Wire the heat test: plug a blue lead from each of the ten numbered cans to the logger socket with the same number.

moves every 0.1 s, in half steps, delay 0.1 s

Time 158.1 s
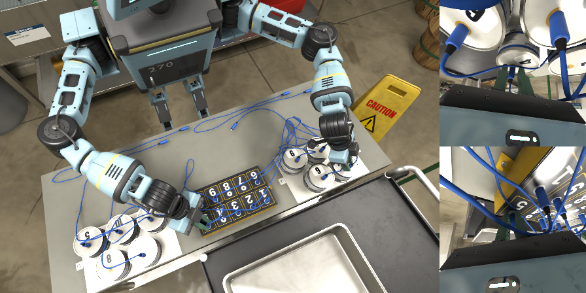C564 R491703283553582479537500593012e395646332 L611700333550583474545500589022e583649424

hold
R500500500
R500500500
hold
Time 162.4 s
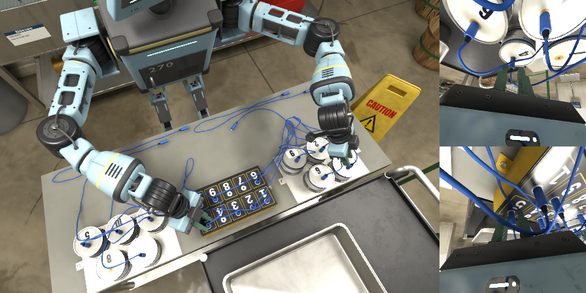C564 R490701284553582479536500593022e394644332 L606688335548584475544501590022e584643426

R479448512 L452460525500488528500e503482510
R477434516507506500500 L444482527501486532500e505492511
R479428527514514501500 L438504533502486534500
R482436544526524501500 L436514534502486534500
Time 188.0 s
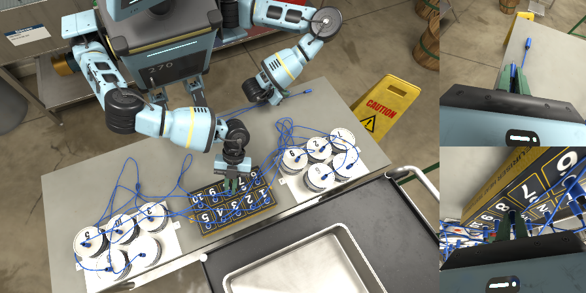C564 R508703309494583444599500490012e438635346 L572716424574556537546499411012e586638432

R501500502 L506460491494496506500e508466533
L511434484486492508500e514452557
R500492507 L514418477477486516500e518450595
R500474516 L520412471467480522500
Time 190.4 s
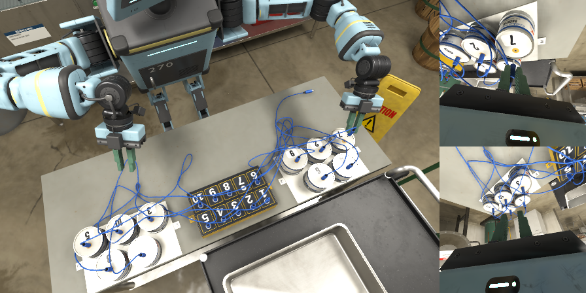C564 R435662314495583444600499490022e361612347 L613689360494582444599500490012e593640464

R500500500
hold
hold
hold
L500514496
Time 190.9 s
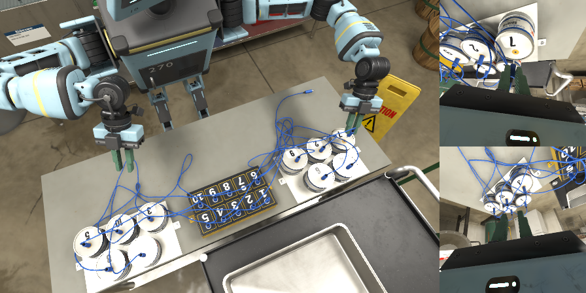C564 R435662314495583444599499490022e361612347 L613690360494582444599500490012e593640464

L500524493
L501524495
L501520497
L500518500
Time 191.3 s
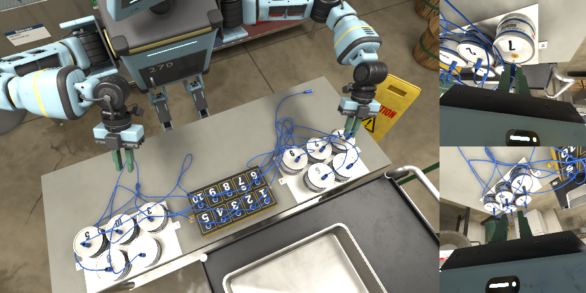C564 R435662314495583444599499490022e361612347 L613694358494582444599500490012e593641463

L501514502
L500512500
L500512500
L500518500
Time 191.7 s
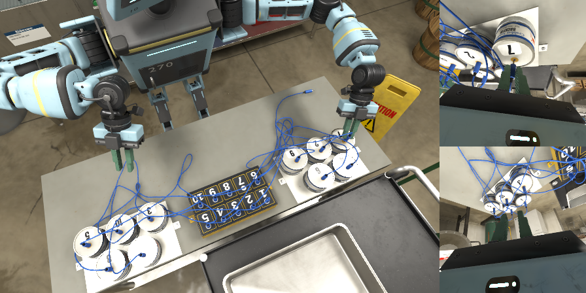C564 R435661314495583444599499490022e361612347 L613696359495582443599500490012e593642463

L500522500503500501500
hold
hold
hold
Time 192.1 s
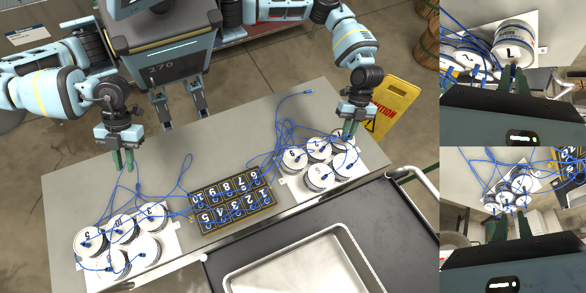C564 R435662314495583444599499490022e361612347 L614698359495582444599500490012e593642462

hold
L500516500
L501522502
L501528502
L503534501
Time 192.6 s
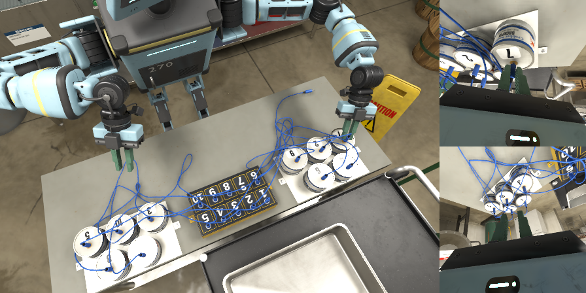C564 R435661314495583444599499490022e361612347 L614698359495582443599499490012e593643463

L504536502
L502536503
L502534503
hold
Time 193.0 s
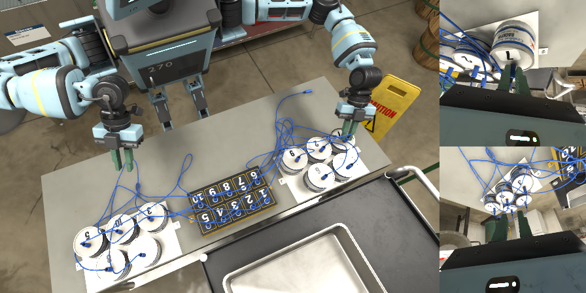C564 R435662314495583444599499490022e361612347 L614700359494581441599500490012e593643463

L502522503
L501514502
L499504503
L498496501
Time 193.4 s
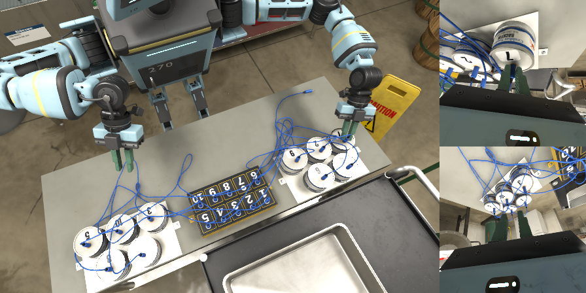C564 R435662314495583444599499490022e361612347 L614700359494582442599500490012e593643463

hold
L498494501
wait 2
L498496501500500500510
L498498501
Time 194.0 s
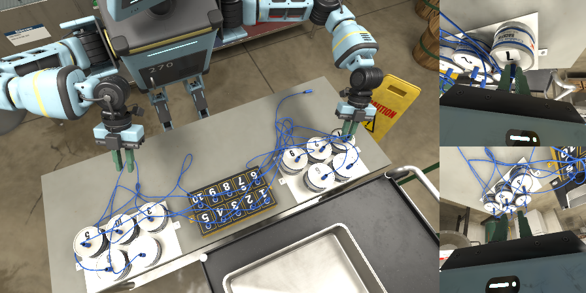C564 R435661314495583444599499490022e361612347 L614700359495583444599500490012e593643462

hold
hold
L502494503
L501480509
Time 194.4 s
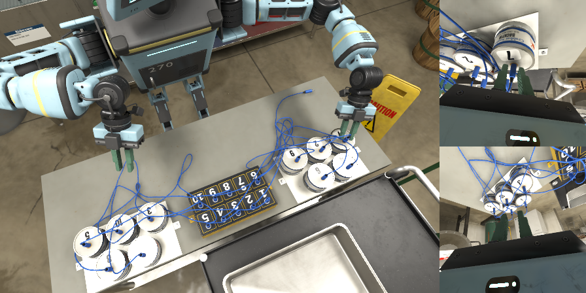C564 R435661314495583444599499490022e361612347 L613699359495583444599500490022e593643463

L501462518
L499450526
L499438533507504496500e499480526
L493436539514510489500
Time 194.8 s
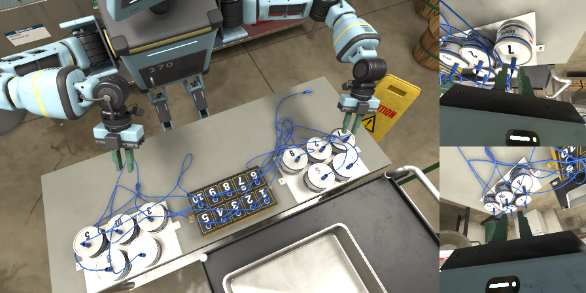C564 R435662314495583444599499490022e361612347 L614690364495583444599499490022e593640468

L487456552525518480500
L480486568537524473500
L477508575544528469500
L477522577548530466500
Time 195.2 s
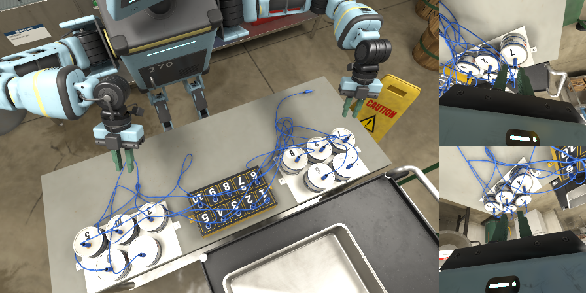C564 R435662314495583444599499490022e361612347 L610682376503593464596487474022e592638471

L477528577546530465500
L476528576546532465500
L476528576548530466500e496498505
L476528576548530466500e499498503
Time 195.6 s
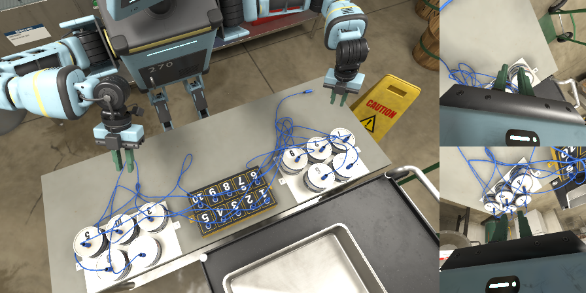C564 R435662314495583444599499490022e361612347 L605688393524597494581477446022e592638473

L476528576546530465500e499504503
L477530575545530466500
L477528575546530468500
L476528573546530468500
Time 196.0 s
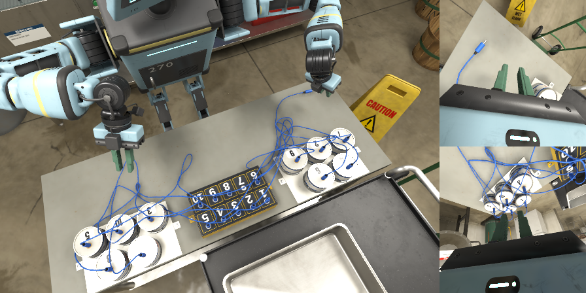C564 R435662314495583444599499490022e361612347 L600694410550585517560480422022e592640474

L481524558537524473500
L487522543527518479500
L489522535523514484500e503498486
L489526532521512485500e503488477
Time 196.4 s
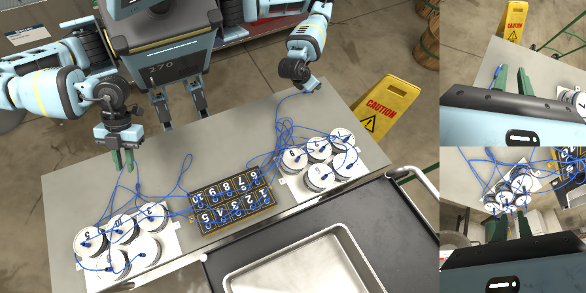C564 R435662314495583444599499490022e361612347 L596699422569567527543492410022e592642473

L492530529518512487500e502486473
L493534523513508490500e502500480
L497526514507504496500
L499516505
